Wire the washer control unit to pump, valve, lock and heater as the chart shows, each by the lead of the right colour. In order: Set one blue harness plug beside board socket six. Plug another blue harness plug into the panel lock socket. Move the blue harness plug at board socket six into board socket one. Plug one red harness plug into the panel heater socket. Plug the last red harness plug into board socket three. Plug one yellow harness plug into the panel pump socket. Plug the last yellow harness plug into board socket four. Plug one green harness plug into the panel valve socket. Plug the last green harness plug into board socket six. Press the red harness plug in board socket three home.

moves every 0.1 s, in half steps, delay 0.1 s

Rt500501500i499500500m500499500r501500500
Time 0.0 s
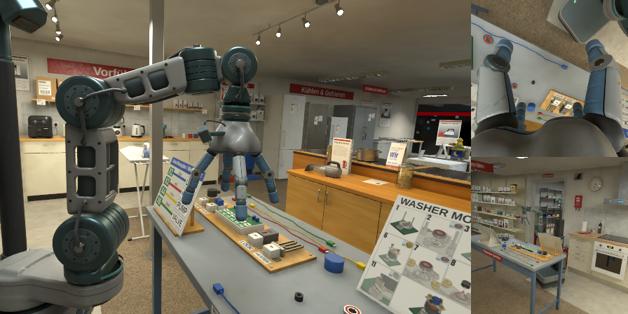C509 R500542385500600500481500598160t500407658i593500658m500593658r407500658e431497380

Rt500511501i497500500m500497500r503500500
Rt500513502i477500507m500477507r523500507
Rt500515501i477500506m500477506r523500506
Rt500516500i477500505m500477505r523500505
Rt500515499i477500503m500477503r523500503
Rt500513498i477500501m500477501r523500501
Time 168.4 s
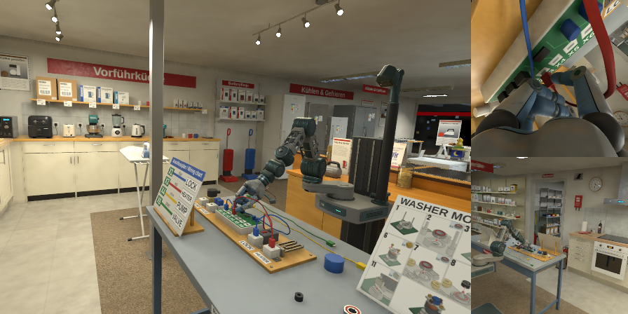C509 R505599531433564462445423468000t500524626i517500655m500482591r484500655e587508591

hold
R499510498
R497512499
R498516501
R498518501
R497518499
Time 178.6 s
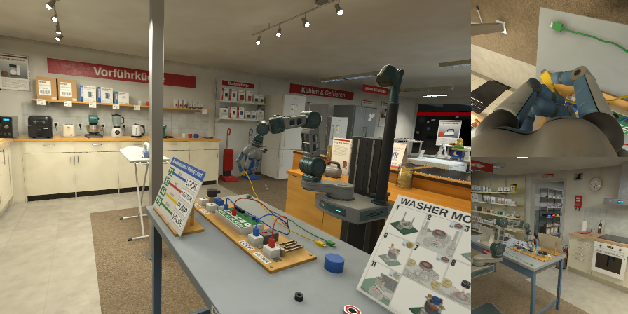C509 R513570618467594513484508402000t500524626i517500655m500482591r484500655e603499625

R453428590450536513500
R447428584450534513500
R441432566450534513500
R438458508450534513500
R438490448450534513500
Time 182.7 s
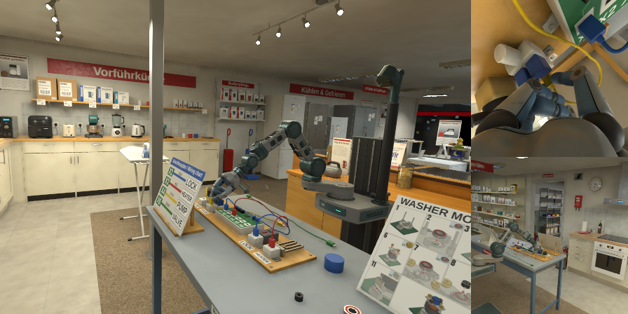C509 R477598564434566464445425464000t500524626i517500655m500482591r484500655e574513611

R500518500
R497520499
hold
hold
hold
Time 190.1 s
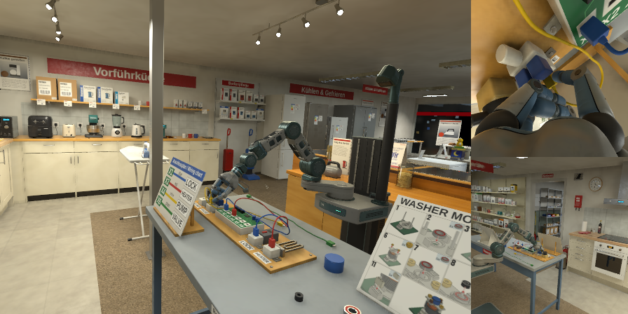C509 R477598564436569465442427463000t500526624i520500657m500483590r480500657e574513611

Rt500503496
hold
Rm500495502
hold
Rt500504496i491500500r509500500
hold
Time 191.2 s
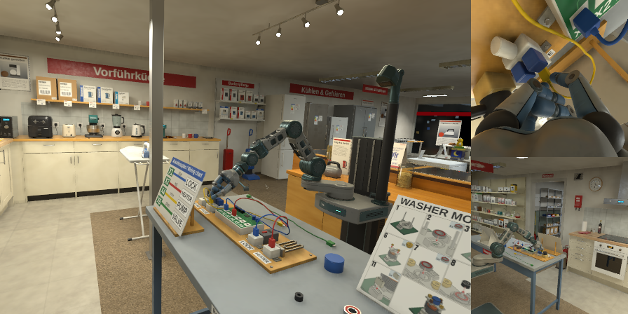C509 R477595564434566464444425464000t500524626i513500660m500482590r487500660e575513612

Ri485500493r518500490
Rr515500491
hold
hold
hold
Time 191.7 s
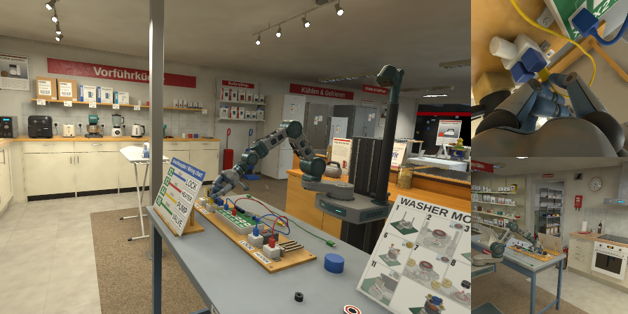C509 R477595564434566464445425464000t500524626i511500660m500482590r489500659e575512612

R499512503
R499518503
R499524503i500500498r500500499
R499530503i504500499r500500498
R499534503i506500500
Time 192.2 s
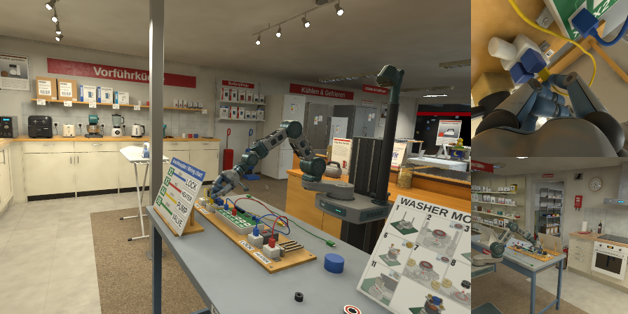C509 R477596564433565463446424465000t500524626i510500658m500482590r490500657e574513612

R502536503i504500499
Ri502500499
R500528500i500500501r499500502
hold
hold
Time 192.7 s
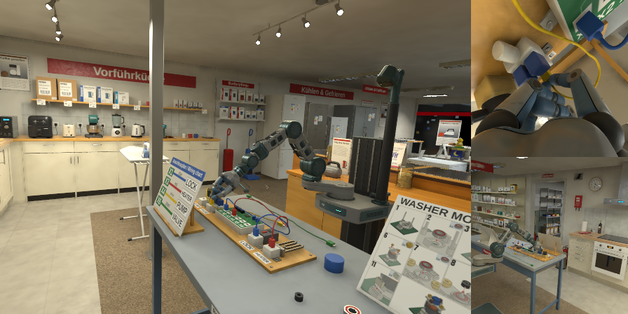C509 R477597564433565463446424465000t500524626i511500656m500482590r491500656e574513612

R497518499
R497510499
R497504499
R497500499i498500501
R496500498i497500501
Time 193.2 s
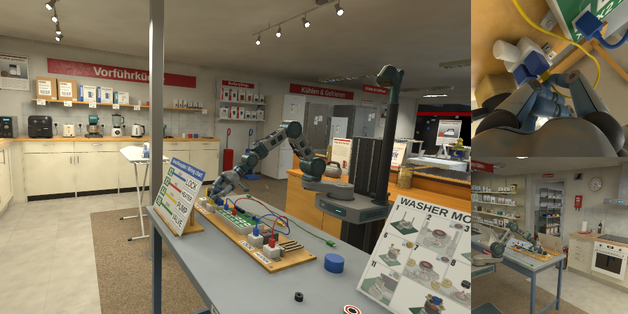C509 R477597564434566464444425464000t500524626i511500657m500482590r491500657e575513612

R496500498i494500500r499500501
Rr500500501
Ri495500499r501500500
Ri496500498r503500499
Ri509500500r491500500
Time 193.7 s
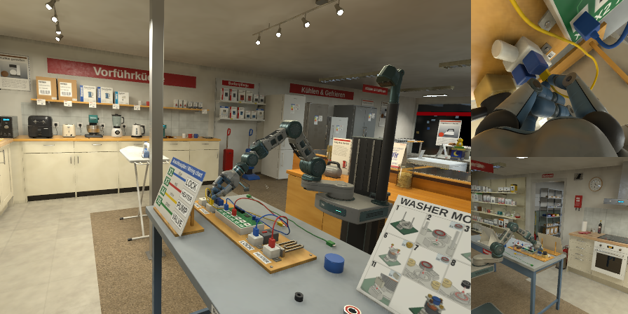C509 R478596564435566464444425464000t500524626i509500659m500482590r489500659e575513612

hold
Ri509500500r491500500
Ri509500500r490500500
Ri509500499r494500500
Ri511500500
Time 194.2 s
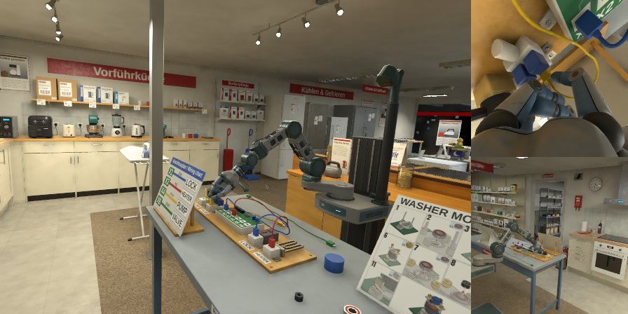C509 R477597564434566464444425464000t500524626i520500658m500482590r477500658e574513611

Ri507500501r498500500
Ri503500500
Rr499500499
Rr499500499
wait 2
R510496506
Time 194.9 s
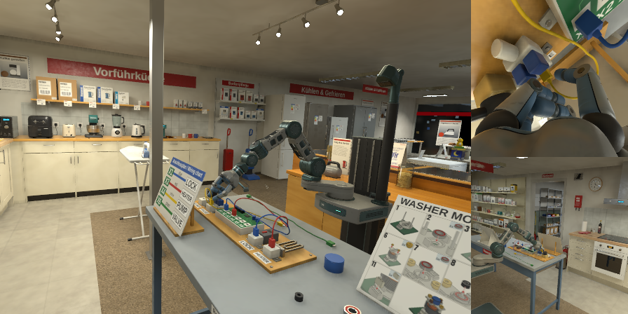C509 R477597564434566464444425464000t500524626i526500657m500482590r474500658e574513611

R520492511
R529486518501500497500
R533482520503500494500
R535474524509500483500
R535466524514502471500
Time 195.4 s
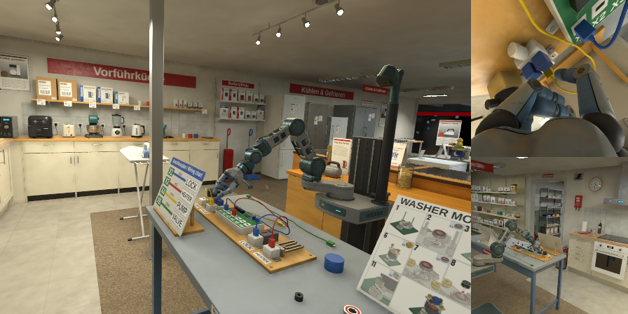C509 R484593569438571466440429462000t500524626i526500657m500482590r474500658e581508615

R531464521517502462500
R524466518520502458500
R520470514517502465500
R516476512513502474500
R508486507
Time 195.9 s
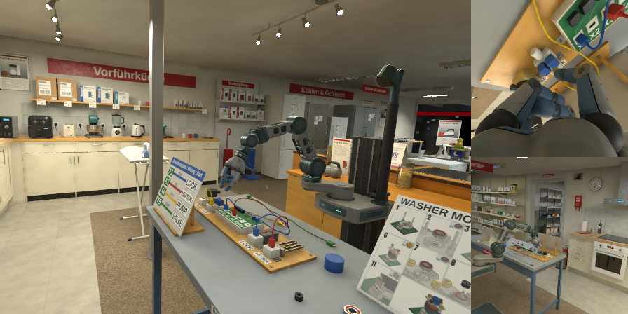C509 R491585573461589478423455455000t500524626i526500657m500482590r474500658e581507613

R502494503501500495500
hold
hold
hold
Rt500489515
Rt500476525
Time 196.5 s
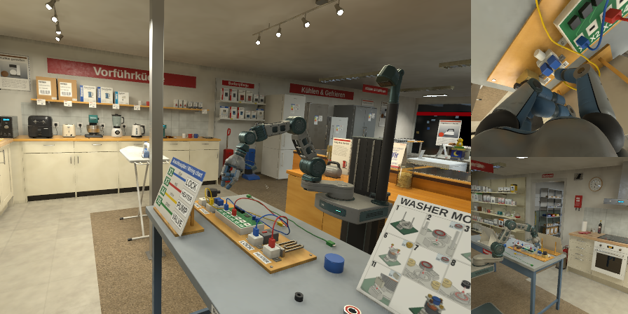C509 R492584574463590478421457455000t500524626i526500657m500482590r474500658e581507613

Rt500475521m500495503
Rt500480510m500497505
Rt500481505m500498506
Rt500480505
Rt500477506
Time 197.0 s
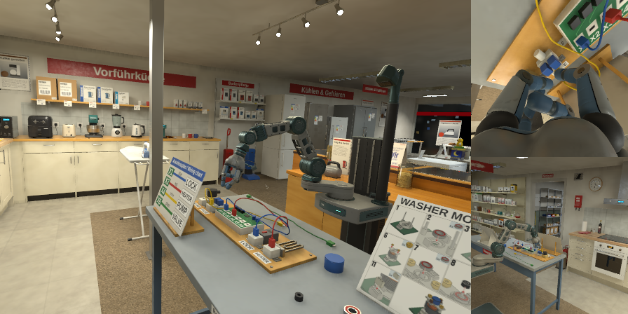C509 R492584574463590478421457455000t500490651i526500657m500477597r474500658e581507613

Rt500476505
Rt500475503
Rt500481501
hold
hold
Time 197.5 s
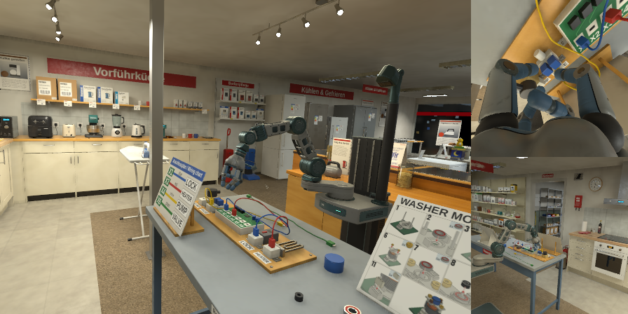C509 R492584574463590478421457455003t500455657i526500657m500477598r474500658e581507613

hold
Rm500503513
Rm500507517
Rm500508517
Rm500509516
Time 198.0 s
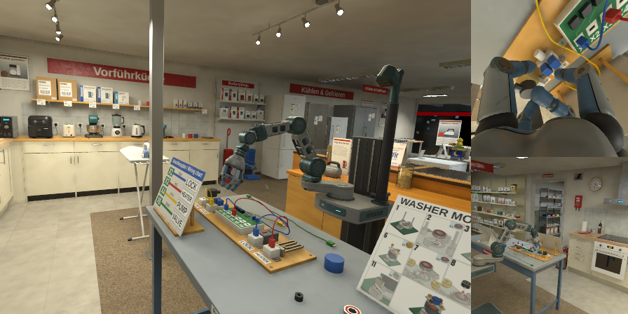C509 R492584574463590478421457455010t500453657i526500657m500482613r474500658e581507613

Rm500511516
Rm500512515
Rm500513514
Rm500514514
Rm500515513
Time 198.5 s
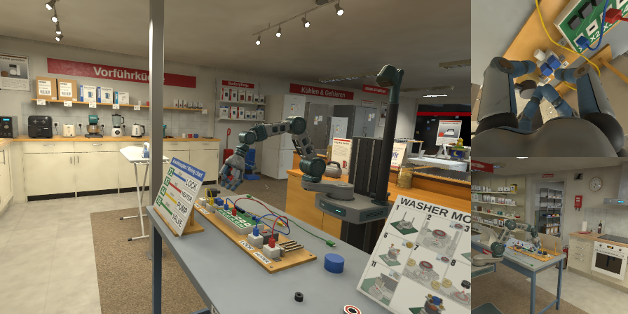C509 R492584574463590478421457455027t500453657i526500657m500498634r474500658e581507613

Rm500516512
Rm500517511
Rm500518510
Rm500519508
Rm500511506
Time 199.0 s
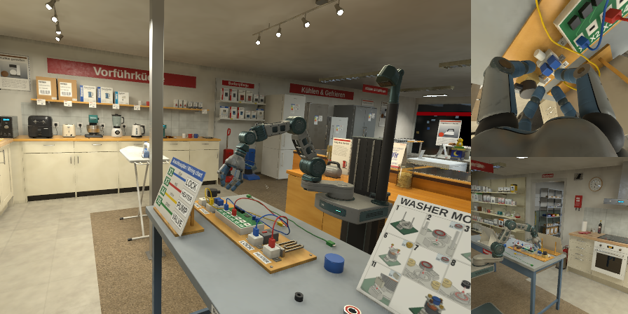C509 R492584574463590478421457455051t500453657i526500657m500523651r474500658e581507613

Rm500520506
Rm500521505
Rm500521504
Rm500520501
Rm500517500
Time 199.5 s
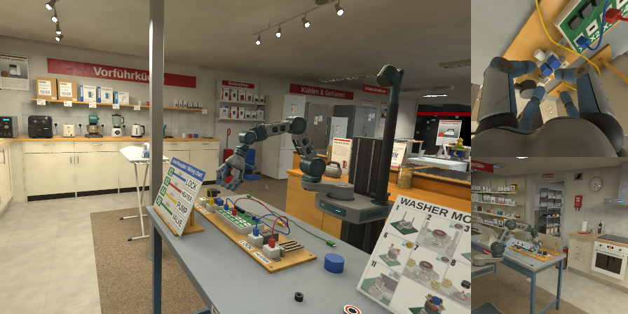C509 R492584574463590478421457455078t500453657i526500657m500550658r474500658e581507613

hold
hold
hold
hold
Rt500518502
Rt500514504
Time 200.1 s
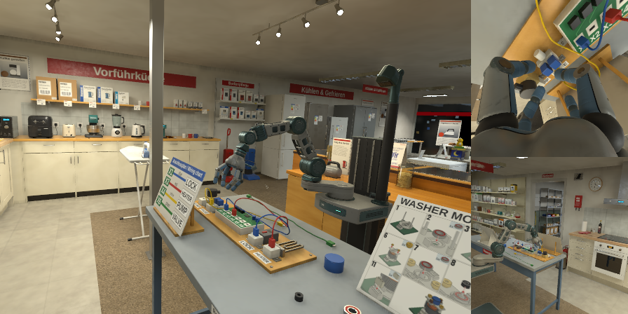C509 R492584574463590478421457455087t500456658i526500657m500562658r474500658e581507613

Rt500523497
Rt500533484
Rt500534482
Rt500527484
Rt500521486
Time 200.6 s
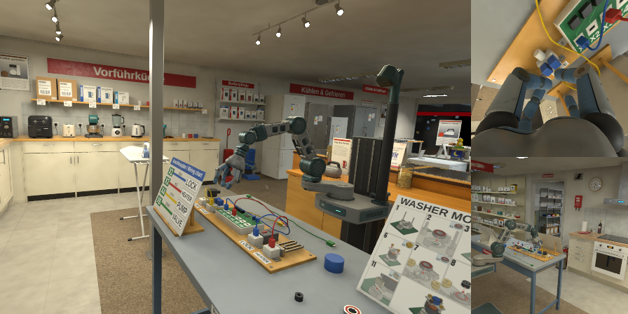C509 R492584574463590478421457455041t500501643i526500657m500562658r474500658e581507613

Rt500520486
Rt500518485
Rt500515487
hold
hold
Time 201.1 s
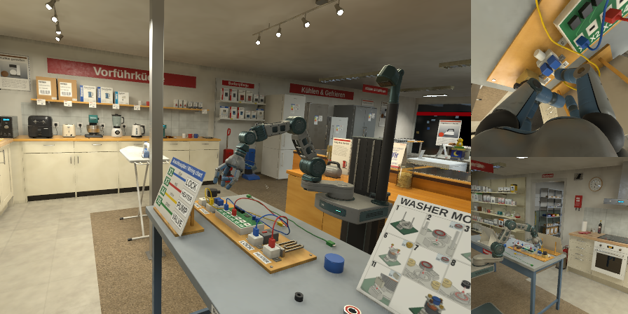C509 R492584574463590478421457455015t500527622i526500657m500562658r474500658e581507613

hold
R485510490t500500499
R469522479
R456536468499500503500
R449542465
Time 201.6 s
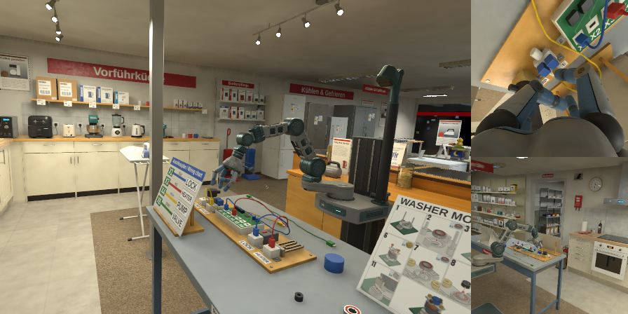C509 R486588570463590478422457455014t500528620i526500657m500562658r474500658e575511610

R454546469499500505500
R459548473499500505500
R471542482
R480530489499500503500
R490516494
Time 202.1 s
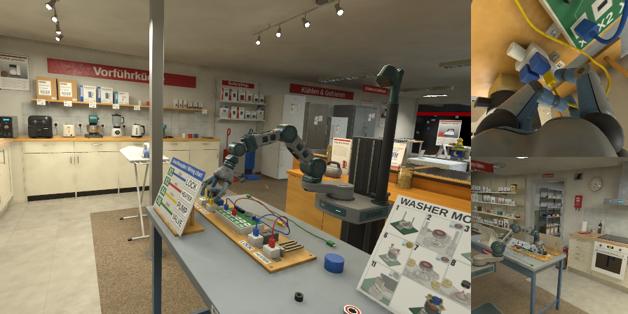C509 R477599564461589477423455455014t500529620i526500657m500562658r474500658e566519604

hold
R501502502
hold
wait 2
Ri491500501r509500501
Ri481500492r519500492
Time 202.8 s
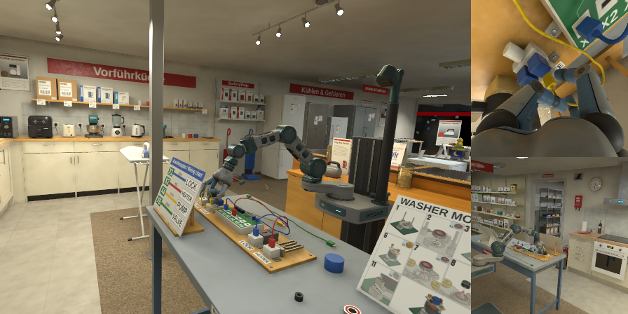C509 R477600564460589477423454455014t500529619i526500657m500562658r474500658e566519604

Ri480500490r520500490
Ri481500489r519500489
Ri481500489r519500489
hold
hold
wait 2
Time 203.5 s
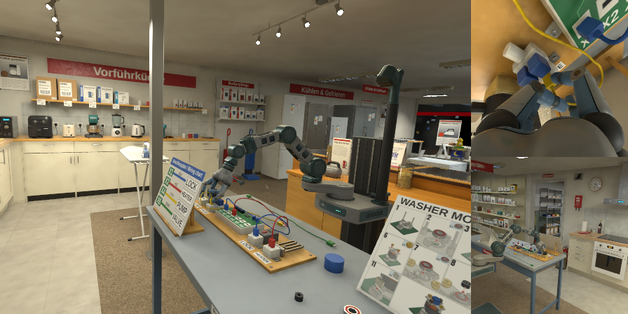C509 R477600564460589477423454455014t500529619i517500655m500562658r483500655e566520604

hold
hold
R500496500
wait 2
R501492502
R501488502
R501486502
R500484500
R503486501
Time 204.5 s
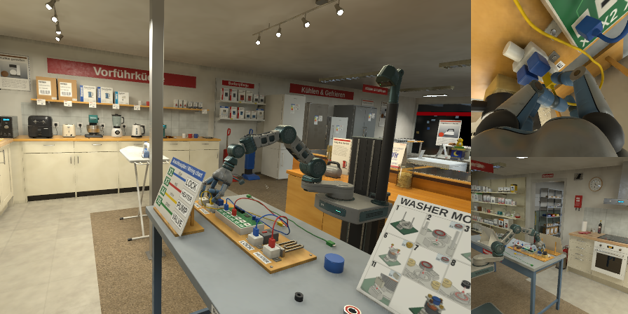C509 R476598564460589477423454455014t500528620i517500656m500562658r483500655e566519604

hold
R503502501500500500500
Ri488500493
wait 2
Ri509500499r491500499
hold
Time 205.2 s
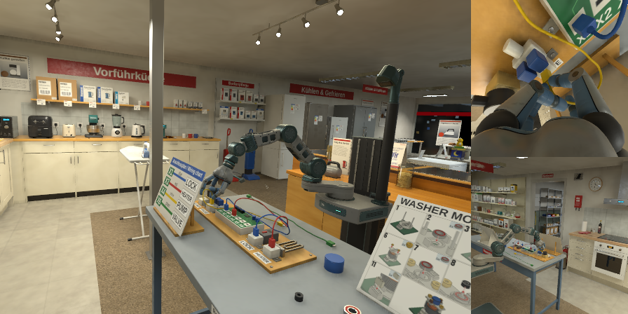C509 R477597564459588477423453456014t500528620i511500652m500562658r488500653e567518604

hold
Ri509500499r491500499
Ri513500503r489500502
R500500500i509500505r493500504
Ri502500504r498500504
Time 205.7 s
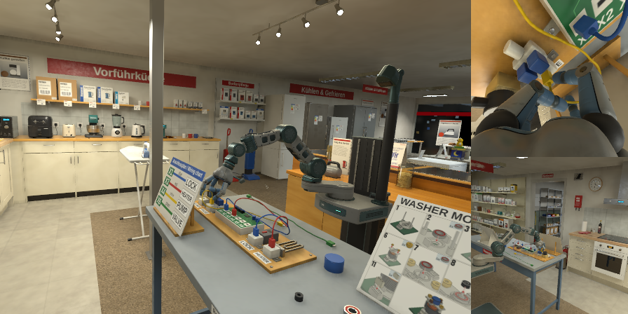C509 R477598564460589477423454455014t500529620i525500652m500562658r475500652e567519604

Ri499500503r501500503
Ri499500502r501500502
Ri500500502r500500502
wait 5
R500502500
hold
